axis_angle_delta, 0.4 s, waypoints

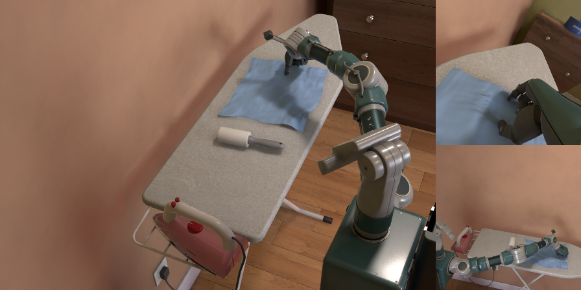R 550 -733 894, 21 4 -98, 13 -99 -1, 22, tips 16 28 123, 16 86 126, 6 44 71, -10 40 63, -21 39 57. Camera -73 753 2094, 39 -61 -70, -87 -48 -6

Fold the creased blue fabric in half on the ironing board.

position: 0.0 0.4 -0.5; rotation: 0.90 0.44 0.04 1.1; gripper: 2.6; thumb: -0.2 -0.2 0.2; index: -0.1 0.4 0.0; middle: 0.0 0.0 0.3; ring: 0.0 0.0 0.3; little: 0.0 0.0 0.3
